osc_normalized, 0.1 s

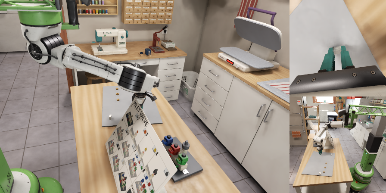R 764 66 38, 0 0 -100, -55 -84 0, 21. Base. Camera 466 -865 769, 28 80 -53, 95 -29 7

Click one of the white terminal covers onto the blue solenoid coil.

[0.001, 0.000, 0.049, 0.000, 0.000, 0.000, 1.00, 0.000, 0.000, 0.000]
